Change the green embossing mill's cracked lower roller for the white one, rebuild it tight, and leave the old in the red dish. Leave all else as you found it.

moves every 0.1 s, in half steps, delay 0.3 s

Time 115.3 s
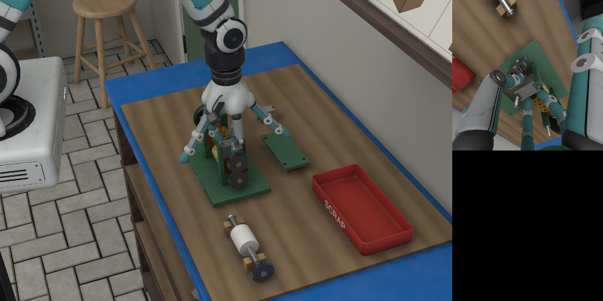C536 R490718557500600500466500594036t500474647i612463630m515521647r485521647l391465633e441570530

Rt500506500m497496500r503496500
Rt500501500m497496500r503496500
Rt500510495m495493496r505493496l497499497
Rt500527481i498501502m487481485r513481485l499499499
Rt500539467i495502504m480471473r520471473l502500502
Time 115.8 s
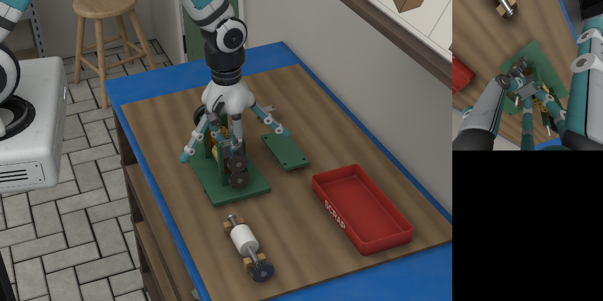C536 R490718557500600500466500594024t500480648i612464630m511516648r489516648l391465633e441570530

Rt500541461i493502506m481469470r519469470l505501504
Rt500540463i493502506m483469472r517469472l506502505
R497496499i495501503m484469473r516469473l506502505
Ri497501502m485468473r515468473
Ri497501502l503501502
Ri495502503r514468473
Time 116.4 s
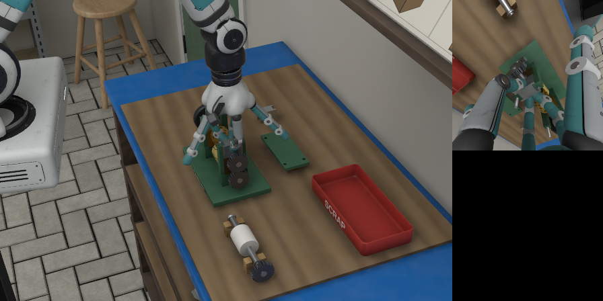C536 R490719557500600500466500594017t500483646i604466637m506515645r494515645l395466636e442570530

R497494499
R497482499m486468473l503501502
R499466498i496502502m487468473r514467473l504501502
R499452498i496502502r513467473
R499436498i496501502m487467473l503501502
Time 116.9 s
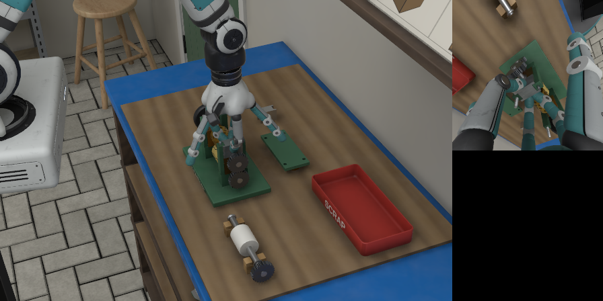C536 R490719557500600500466500594017t500483646i596469642m506515645r493515645l400467640e442570530

R499434498i496501502m488467473l504502502
R497440499
R493468508
R491480522i498500501m489467474r511467474l503501501
R488484542
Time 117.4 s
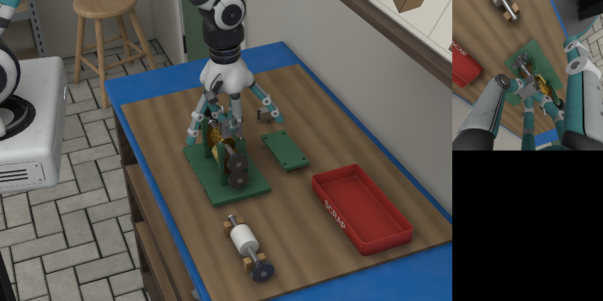C536 R490705557500600500466500594017t500483646i591470644m507514645r493514645l406469643e434564526

R484486557
R477492574
R473498588
R472506595t500540463m490467475r510467475l501500501
R471514598
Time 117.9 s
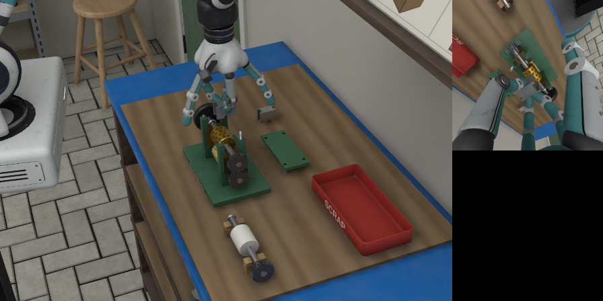C536 R487700568500600500466500594017t500483646i589471645m507514645r493514645l410471645e430562528

R473522597
R472530595m491467475r509467475l501500500
R473540590
R473548585m492467475r508466475
R477560574
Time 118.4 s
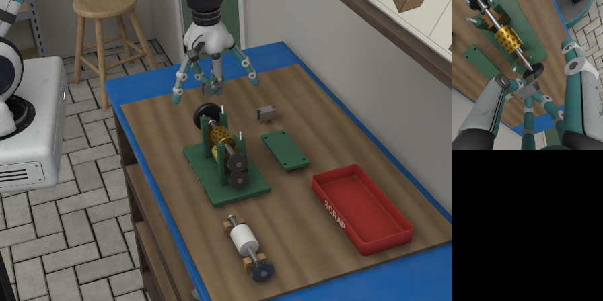C536 R479704594500600499466501594017t500483646i589471645m507514645r493514645l411471645e430568541

R481568564
R486572547m493467476r507466476
R489570532
R491562518
R495550507t500541462m494467476r506466476
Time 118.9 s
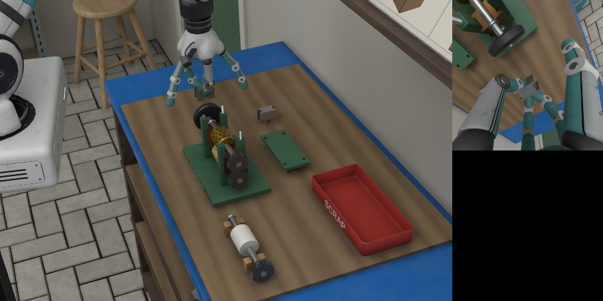C536 R474721616500600499466500594017t500482646i589471645m507514645r493514645l411471645e433582558

R498538501
R499526498
R499512498m495467477r505466476
hold
hold
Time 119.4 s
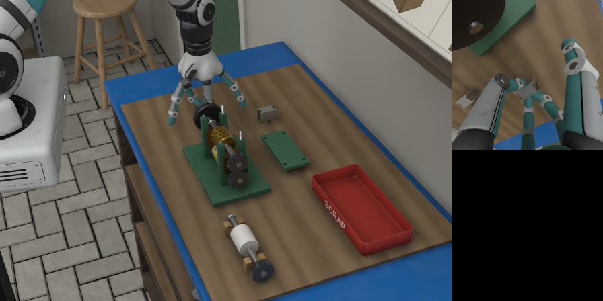C536 R473736620500600500466500594017t500482646i589471645m507514645r493514645l411471645e436593566

hold
R497506499500498500500m496467478r504466477
R497514499499498498500
R497514499m497466478r503466477
R497510499t500534473m496473483r505473482
R499508498500500500500t500513493m498492496r502491496
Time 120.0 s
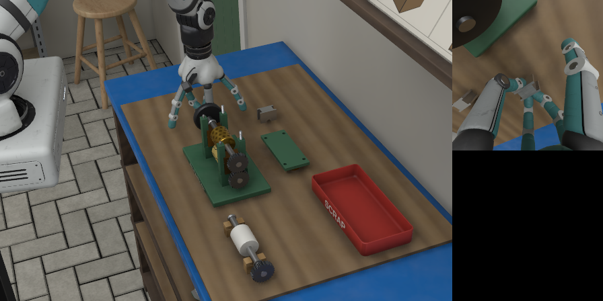C536 R472738620500600500465500594017t500482646i589471645m507513645r492513645l411471645e436595566

R499504498t500499500m500501500r500501500
R499500498
Rm501500500r499500500
Rt500500499m501500500r499500500
Rt500498500m503502500r497502500
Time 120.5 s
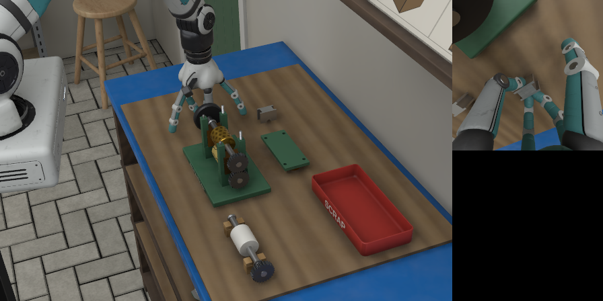C536 R472741620500600499465501594020t500480647i589471645m507515645r493515645l411471645e437598568

Rt500494499i508498496m506506500r493506500l492497496
Rt500491500i513496492m509508501r491508501l485495491
Rt500494500i517495489m506506501r494506501l484495491
Rt500498500r497503501l485496490
Ri511497492m501501501l490497492
Rt500501500i508498494l494498494
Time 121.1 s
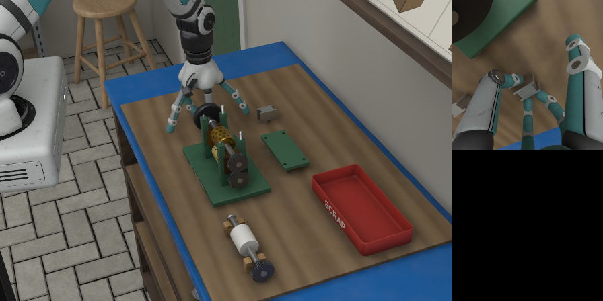C536 R472741620500600499465501594037t500472646i598468641m514521646r485521646l402468640e437598568

Rl497499497
Ri502499498
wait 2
R497486499t500496501m503503500r497503501l496499496
R499470498t500492501m505506500r495506501
R498452496t500490500m506508500r494509500
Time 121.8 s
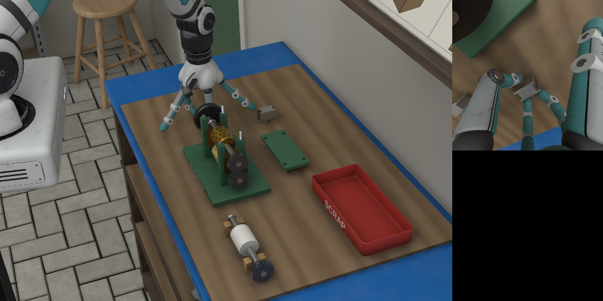C536 R472741620500600499465501594041t500472646i612464630m516523647r484523646l391464632e437598568

R499438494500504500500t500489500m507509500r493510500
R502424486500512500500t500490500m506508500r494509500
R506416477500520500500
R511418463499530503500
R514424453499542503500r499501500
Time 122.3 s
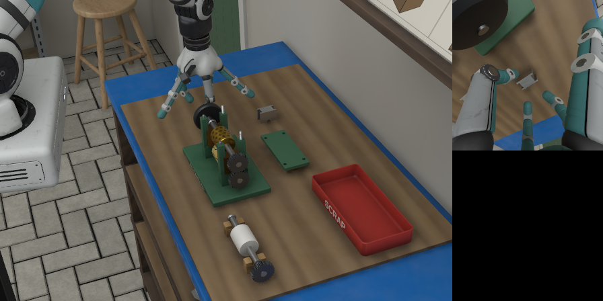C536 R472730619500600499467501595064t500460647i612464630m523532647r477532647l390465632e435591565

R518432437499554503500
R520442425499566503500
R525454416500576504500
R528466410502580504500
R528478405502582504500
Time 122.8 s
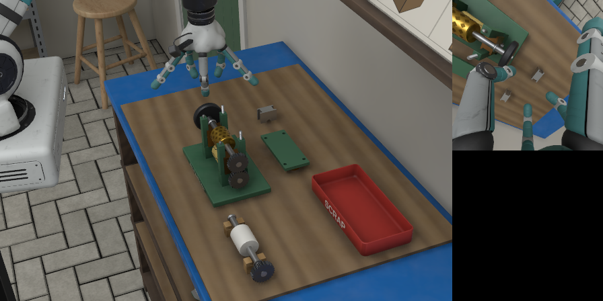C536 R476710607498600500506500600074t500455647i612464630m526536647r474537647l390465632e432576552

R526488406501582502500
R523496417501576502500
R521504427501566502500
R517512440501552502500
R513514455502540499500
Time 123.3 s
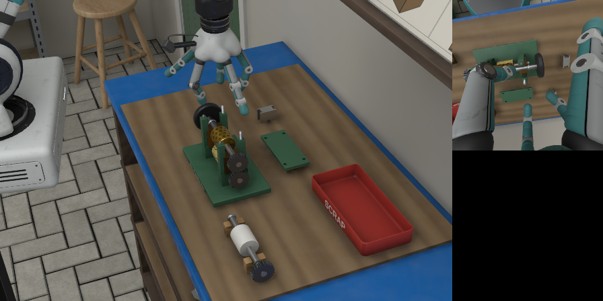C536 R484703583497600504573500568074t500455647i612464630m526536647r474536647l390465632e432567537

R505514470500524500500
R503514483500512500500
R500508491500506500500
hold
hold
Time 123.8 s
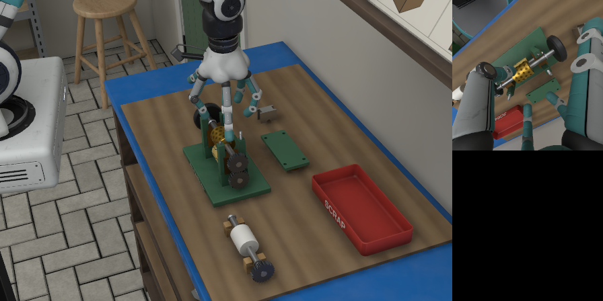C536 R488707571497600506593500536074t500455647i612464630m526536647r474536647l390465632e435566531

hold
hold
R497514499
R497530499
R497544499
R498552496
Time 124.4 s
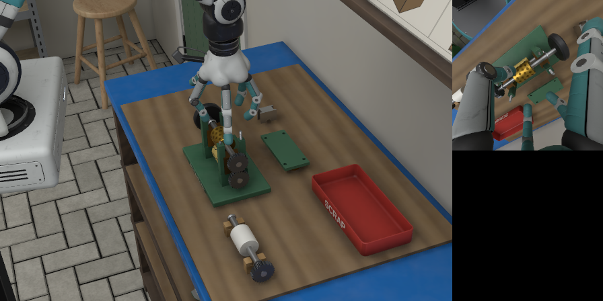C536 R488708570497600506594500534074t500455647i612464630m526536647r474536647l390465632e435566531

R498550496
R499540498
R499528498
R498520496
R498510496i501500499
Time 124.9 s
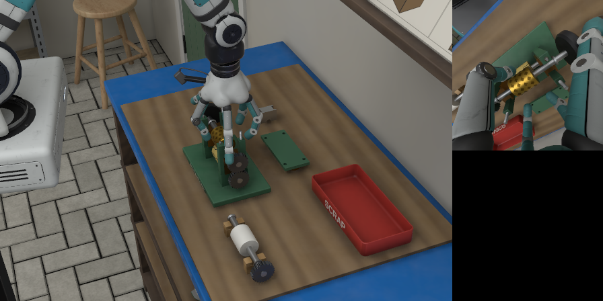C536 R488721570497600506594501534074t500455647i612464630m526536647r474536647l390465632e442572535

Ri501500499
R499500498499500498500i501501499l495498495
Rt500503500i499501501m499498500r501498500l497499497
Rt500506500m497496500r503495500
Rm497496500
Rt500506500m497496500r503495500
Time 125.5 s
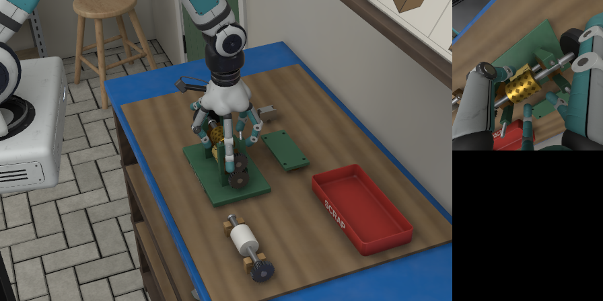C536 R488725570497600507594500535074t500455647i614462628m526536647r474536647l389464631e445575537

Rt500506500m497496500r504495500
Rt500506500m497496500
Rt500500499m497496500r504495500
Rm497496500r504495500
Rm497496500r503495500
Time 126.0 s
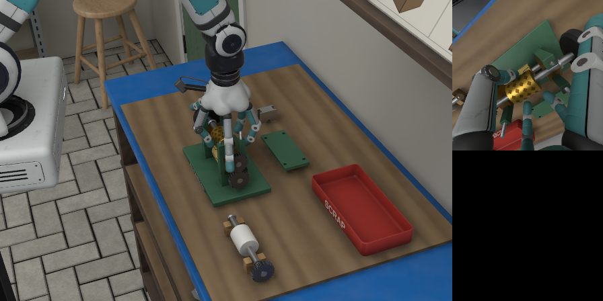C536 R488725570497600507594500535059t500462647i613462628m522530647r478530647l390464632e445575537

Rm497496500r504495500
Rm497496500r504495500
Rm497496500r504495500
Rm497495500r504495500
Rm497495499r504495499
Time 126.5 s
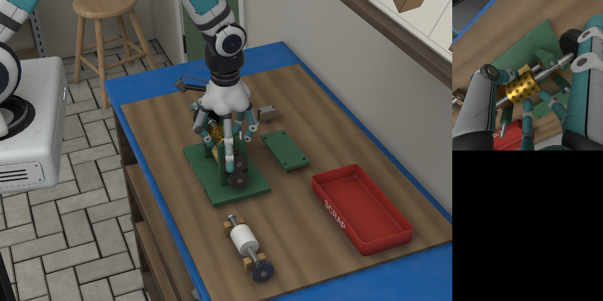C536 R488725570497600507594500535049t500461646i613462628m518525647r483523647l390464632e445575537

Rm497495499r504495499
Rm497496500r503495500
Rm497497500r503496500
Rm497497500r500500499
Rm497496500r499500499
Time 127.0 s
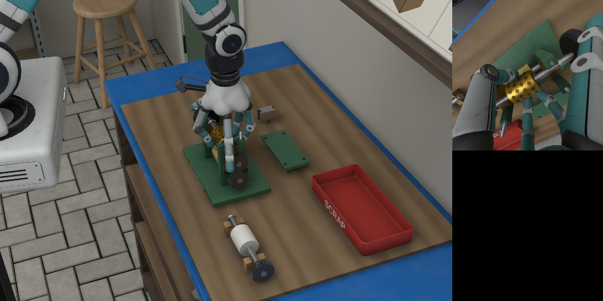C536 R488725570497600507594500535038t500462646i613462628m514518646r489516647l390464632e445575537

Rm497496500
Rm500499500r501499500
Rt500515494i498502502m493490492r508489493l499500499
Rt500529486i495503505m486480483r515479484l502500502
Rt500537479i492504507m482474477r518474477l505501504
Rt500536479i491504508m486475480r515475479l507502505
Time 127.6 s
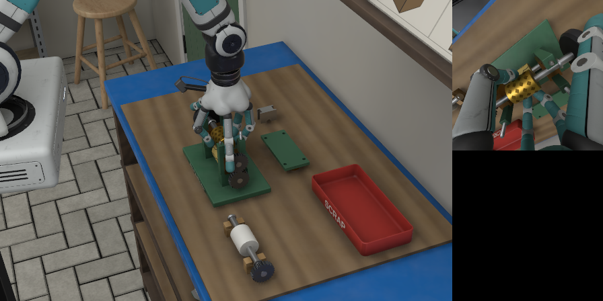C536 R488725570497600507594500535035t500461646i613462628m510515647r489515647l390464632e445575537

Rt500536479i491504508r514475480l507502505
Ri490504509m488475481r513474480l506502505
Rl506503505
hold
R499496498m489474480r512473479l506503505
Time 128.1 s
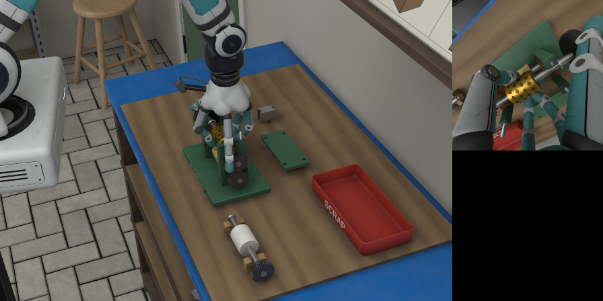C536 R488725570497600507594500535028t500465645i612463629m506513644r494513645l394465634e445575537

R499484498
R499470498
R499448498
R499430498i491505508m490473479r511472478l507504506
R498420496
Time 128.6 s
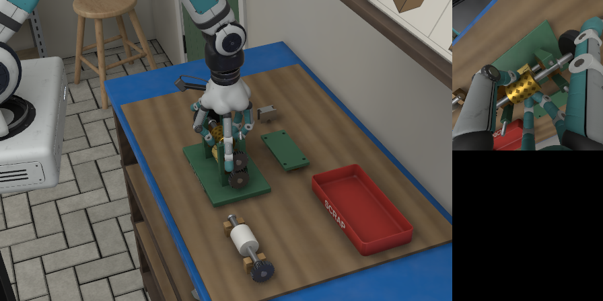C536 R488724570497600506594500535028t500465645i610463631m506514645r493514645l393464634e444575536

R499422498
R499436503t500535479m491472480
R501452511
R502466526503500501500r510471479
R503476541
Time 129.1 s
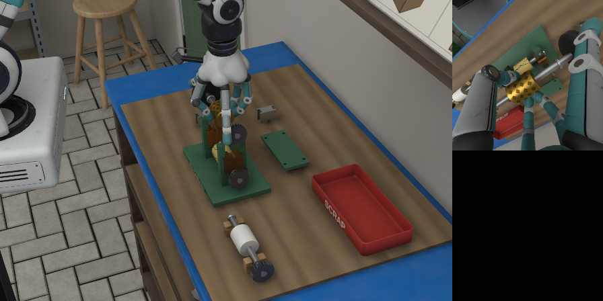C536 R488706570498600506594500534028t500465645i610463631m506514645r493514645l393464634e435566531

R504488561504500503500
R507500577505500502500t500536478m492472480r509471479
R509514589505500502500
R508522597505500502500
R508530597505498502500m493472481
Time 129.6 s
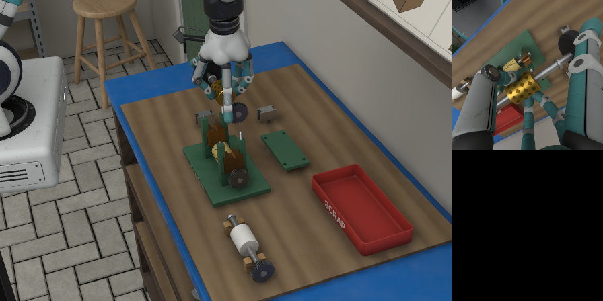C536 R489701582498600507594500534028t500465645i610463631m506514645r493514645l393464634e433565533

R507532595506498504500
R508538592508500503500
R508542592507500501500t500536477m494471481r508471479l507504506
R508546588507500501500
R508550583
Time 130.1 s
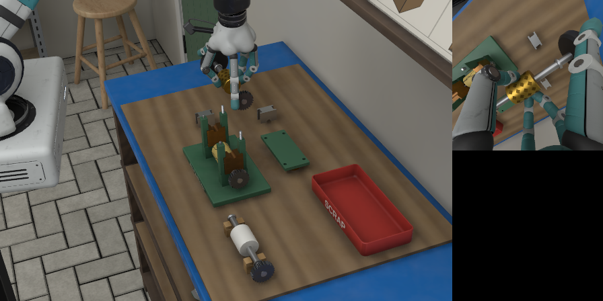C536 R492711608496599510594501535028t500465645i610463631m507514645r493514645l393464634e439578547

R507552571505498502500
R505550558m495471481r507470480
R503544541
R502538526504500500500
R501528511
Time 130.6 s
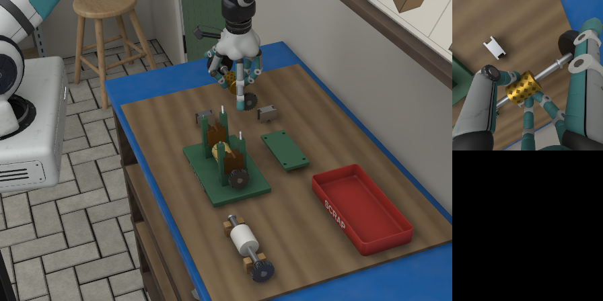C536 R494726631495599513593500536028t500465645i610463631m507514645r493514645l394464635e444598562

R501518502
R499506498t500537476m496471481r506470479
hold
hold
R499492498503500501500m497470482r505469480
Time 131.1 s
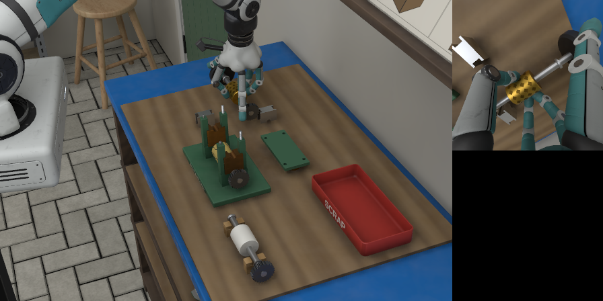C536 R494736637495599514593500536028t500465645i610463632m507514645r493514646l394464635e446609567

hold
hold
R500498496504500503500
R501506497
R501508497504502503500i491504508m498470481r504469479
R499510498503502501500t500529484i496502504m496477486r506476485l503502503
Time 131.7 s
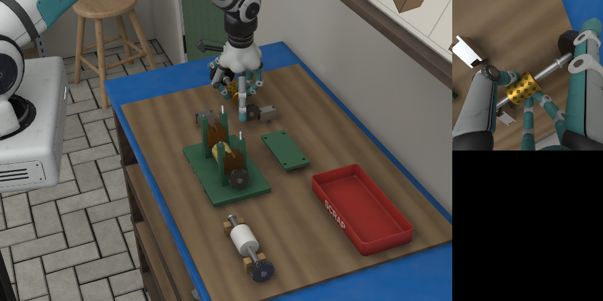C536 R495736637495599515593500536028t500465645i610463632m507514646r493514646l394464635e446610567

R498506496t500511496i498501502m498492496r502492496l502501501
R496500497t500499500i499500500m501500500r499500500l500501500
R496500497i499500501m501500500r499500500l500501500
Rt500499500m501500500r499500500l499500500
hold
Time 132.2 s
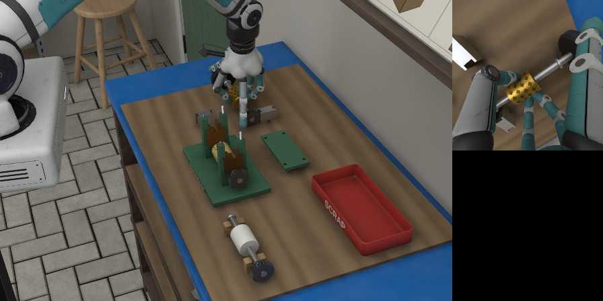C536 R495740637494598517594500535029t500465645i611463631m507514646r493515646l394463634e447612567

Rt500497500m502501499r498501499
Rt500492500i500501500m507506499r493506499l498501498
Rt500488500i502501499m514513499r486513499l495501496
Rt500488501m517518500r483518500l495500496
Rt500493501i502501498m512513501r489513501l496499497
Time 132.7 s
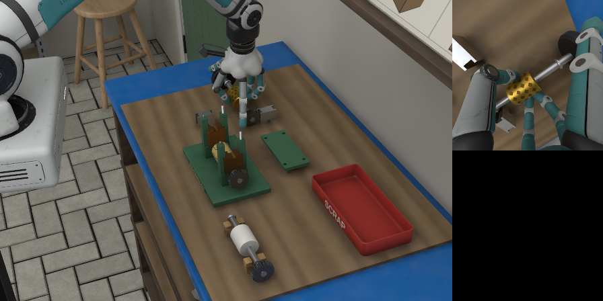C536 R495740637494598517594500535034t500463646i611462631m508517646r492517646l394463634e448612567

R499486498t500498501m505507501r495507501l497499498
R499472498i501500499m500500501r500500501
R499456498t500504500m497496500r503495500
R498450496500498500500t500507500m495493500r505492500
R495450487499490498500t500510500m494491500r506491500
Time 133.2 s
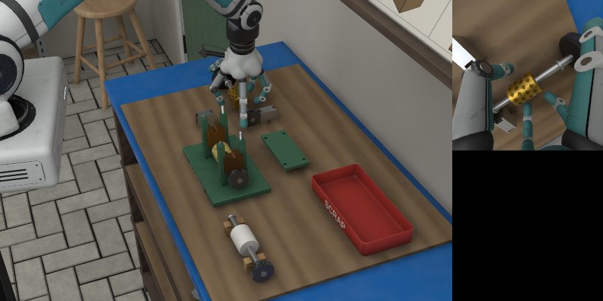C536 R495739637494598517594500535074t500449647i612464630m525534646r476534646l388463629e447612567

R490456471497478499500t500511500m497496500r503496500
R486454454495464498500t500511500m497496500r503496500
R482450437494450496500t500511500m498497500
R477446424494438496500t500506498i499500501m496494498r505494498l499500499
R475446414494430496500t500501500i500499500m500499500r501499500
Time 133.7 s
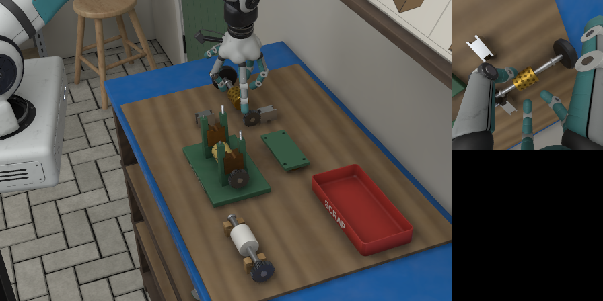C536 R494728634493599515591500542054t500460647i613464629m519526647r481526647l389463631e445602564

R474450408495426494500t500502500m500500501l498500498
R473452406495422491500t500510496i498501502m495494497r505494497l499500499
R471456407495422491500t500500501i500501500m500501500r499501500l498499498
R472462409496424493500t500499501m500501500r499501500
R475472414496432493500m503503502r497504502l496499496
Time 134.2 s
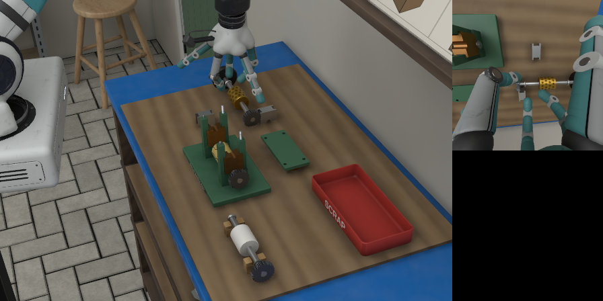C536 R488715613492599506552499585043t500469646i613463629m517523646r484522646l390464631e441584554

R477480424499440494500l497499497
R482488437499450494500
R486498451500460496500
R490508467499472498500
R493514481499486498500
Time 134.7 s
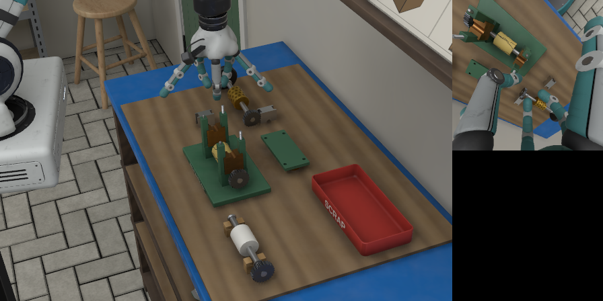C536 R482706590498600501488499599041t500471646i613464629m517523647r483523647l389464631e432569541

R495510491499494498500
hold
R498498496
hold
hold
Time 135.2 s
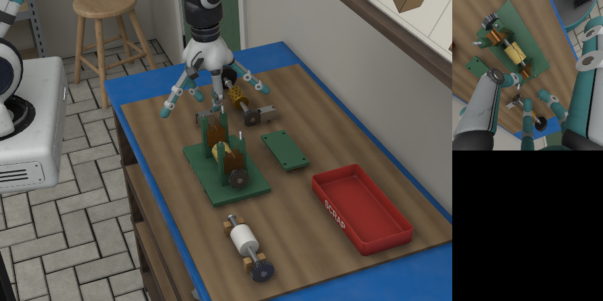C536 R480708583500600500466500594042t500471646i613464629m517523647r483523647l388463630e431567538

R499510498t500501500m499499500r501499500l499500499
R500524496t500502500m499500500r500499500
R500538496t500511496i498500502m494492496r506492496l500501500
R499546498t500501500i500499500m499499500r501499500l498500498
R499550498t500504499i499500501m497497499r503497499l498499498
R499548498t500513493i497501503m492489494r508489494l499499499
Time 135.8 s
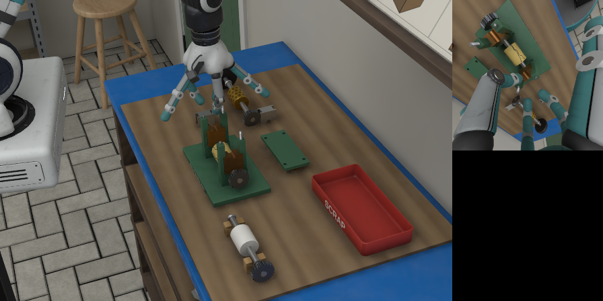C536 R480711582500600500466500594040t500472646i613464629m517523647r483523647l389464631e432568539

R498540496t500502499i500501500m499498499r501498499l497499497
R496532497t500494503i501500499m503504502r497503502l497499497
R496526497r493509505
R497530495t500496503m505509507r494508507
Rt500503501m503507507r496506507
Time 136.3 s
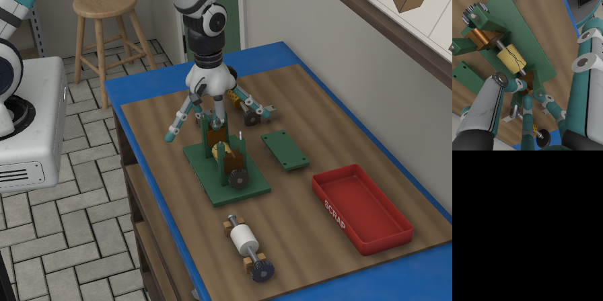C536 R480723582500600500466500594015t500485641i611464631m509512641r491513641l390464632e438575545

R498528492t500505500
Rt500506500
Rm502508507r496507507
Rt500500499r497506507
R497530490
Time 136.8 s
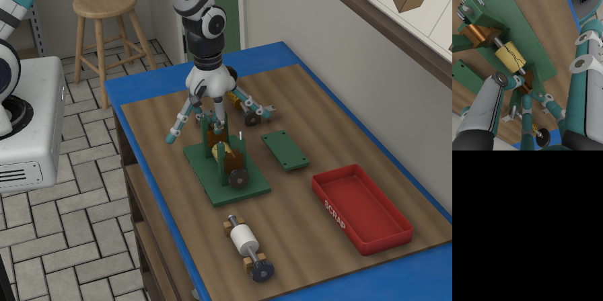C536 R480724583501600501466499594017t500478647i611464631m510509639r492510640l389464631e439576545

Rt500500499
hold
Rt500501500m501508507
Rm504512507
Rr497506507
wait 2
Rt500509496m500507505r497505505
Rt500526484i499500500m492495497r505493496l501500501
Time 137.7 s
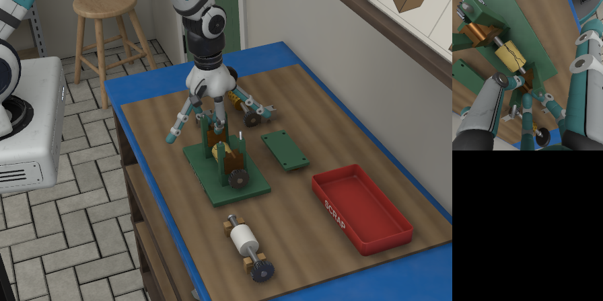C536 R480724583501600501466499594016t500478647i611464631m511509639r493508640l389464631e439576545

Rt500538469i496501503m484485487r512483486l504501503
Rt500536467i494502505m484482483r515480482l506502505
R502522490498500501500t500522479i495501504m487485488r512484486l506502505
Ri497501502m487487490r512485488l506502505
Rt500485510i510496491m507515512r491512511l493498493
Rt500489509m505512511r493510511
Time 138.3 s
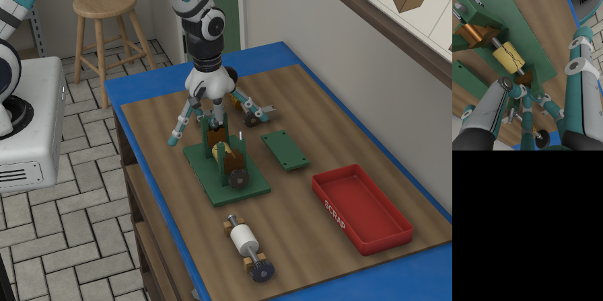C536 R480725583501600501466500594000t500496637i603467638m507504635r496505635l394465635e439577546

Rt500494508
Rt500501505m504511510r493508509
R502502499500500500500t500504504r494507509
Rt500503503i501500499m503509508
Rm501507506r496504506
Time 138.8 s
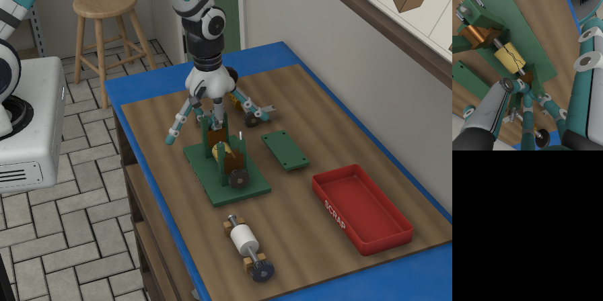C536 R480724583501600501466500594000t500492643i611463630m508505638r497506638l392465634e439576545

Rm500505505r497503505
Rr497502505
R501516497m499505504r498502504
R500534496499500503500m499505504r498502504
R501546493r498501504
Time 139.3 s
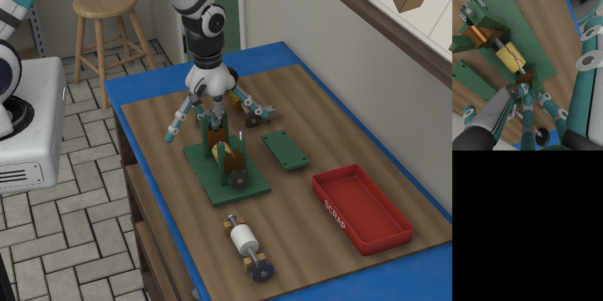C536 R480723583501600501466500594000t500494648i613463629m509506642r497506642l392465633e438576545

R501548493
Rr498501504
Rr499500505
hold
Rm498505505r499499505
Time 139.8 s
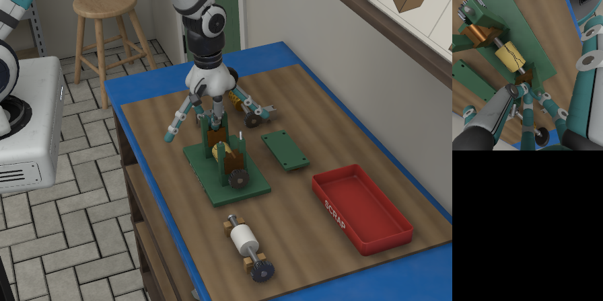C536 R480723583501600501466499594000t500494648i613463629m509505642r498504643l392465633e439576545

R500548491
hold
Rm496505504
hold
hold
